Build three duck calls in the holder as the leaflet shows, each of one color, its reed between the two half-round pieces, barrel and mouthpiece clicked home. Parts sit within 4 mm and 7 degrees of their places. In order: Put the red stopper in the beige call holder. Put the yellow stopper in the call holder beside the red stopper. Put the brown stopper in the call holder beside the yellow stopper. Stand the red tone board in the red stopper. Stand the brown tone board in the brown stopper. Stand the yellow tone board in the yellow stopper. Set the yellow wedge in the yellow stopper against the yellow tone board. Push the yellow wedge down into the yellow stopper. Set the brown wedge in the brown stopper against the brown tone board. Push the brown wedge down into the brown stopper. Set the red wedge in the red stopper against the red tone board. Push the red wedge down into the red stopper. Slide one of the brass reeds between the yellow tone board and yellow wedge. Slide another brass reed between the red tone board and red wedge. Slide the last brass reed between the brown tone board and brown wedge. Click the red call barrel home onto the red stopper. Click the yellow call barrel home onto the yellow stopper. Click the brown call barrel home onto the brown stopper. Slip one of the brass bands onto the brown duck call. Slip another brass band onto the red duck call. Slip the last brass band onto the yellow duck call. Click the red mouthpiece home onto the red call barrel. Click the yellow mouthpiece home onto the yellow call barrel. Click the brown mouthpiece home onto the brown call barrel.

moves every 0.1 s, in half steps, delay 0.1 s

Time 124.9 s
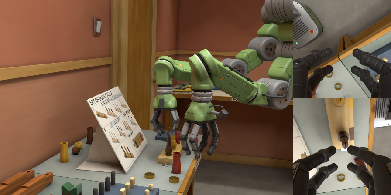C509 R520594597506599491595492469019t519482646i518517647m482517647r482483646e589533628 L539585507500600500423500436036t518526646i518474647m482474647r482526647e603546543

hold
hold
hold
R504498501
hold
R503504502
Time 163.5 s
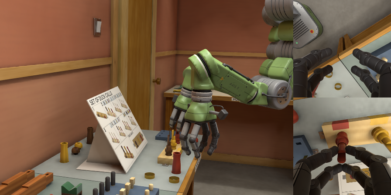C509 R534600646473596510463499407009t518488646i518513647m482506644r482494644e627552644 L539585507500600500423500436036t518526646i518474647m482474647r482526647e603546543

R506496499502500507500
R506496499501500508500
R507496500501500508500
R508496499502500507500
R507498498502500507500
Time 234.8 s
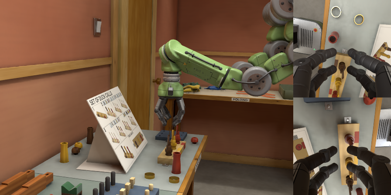C509 R529588647501600497596499471016t518484646i518517647m482516647r482484647e605537646 L522578574500600499400500510019t519517646i518482647m482482646r482517646e593537555

R502526603503498500500
R510530601504498501500
R514534599506498502500
R518536595
R519534579503500502500
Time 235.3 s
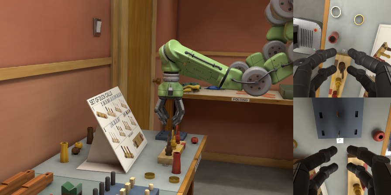C509 R529596674501600498596499473016t518484646i518517647m482516647r482484647e603538655 L522578574500600499400500510019t519517646i518482647m482482646r482517646e593537555

R514528555
R509518531
R505506514
hold
R501498498
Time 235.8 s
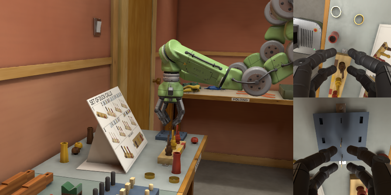C509 R532602688500600499596500473016t518484646i518517647m482516647r482484647e604539659 L522578574500600499400500510019t519517646i518482647m482482646r482517646e593537555

hold
hold
R501514498
R500528500
R501532498
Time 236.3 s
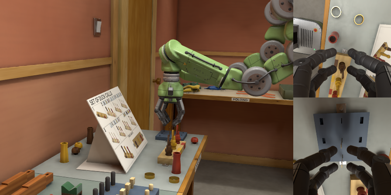C509 R532603688500600500596500473016t518484646i518517647m482516647r482484647e604539659 L522578574500600499400500510019t519517646i518482647m482482646r482517646e593537555

R501524498
R501514498
hold
hold
hold
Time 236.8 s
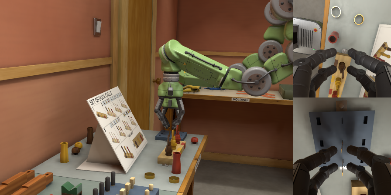C509 R532609688500600500596500473016t518484646i518517647m482516647r482484647e603540659 L522578574500600499400500510019t519517646i518482647m482482646r482517646e593537555

Rt500504501i500494500m500494500r500505500
hold
Rt500505500i500494500m500494500r500505500
Rt500506500i500494500m500494500r500506500
Rt500506500i500494500m500494500r500506500
Rt500505500i500494500m500494500r500506500
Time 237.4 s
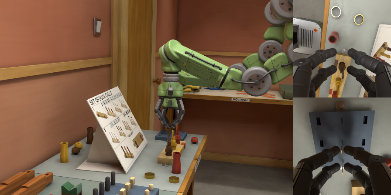C509 R532609688500600500596500473004t518490647i518510647m482510647r482489647e604540659 L522578574500600499400500510019t519517646i518482647m482482646r482517646e593537555

R503490500t500503498i500496498m500495498r500504498
R503476500t500504498i500494497m500494497r500505497
R505462494t500505498i500493497m500493497r500507497
R511450485
R520446465499500504500
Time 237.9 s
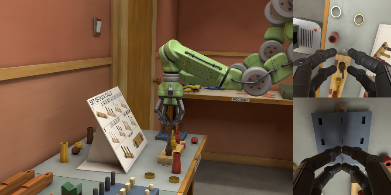C509 R532604687500600500596500473000t518493647i518507647m482505647r482493646e604540659 L522578574500600499400500510019t519517646i518482647m482482646r482517646e593537555

R533444438497500510500
R542454412496500512500
R543466397498502513500
R534476389499502512500
R525482384501502508500
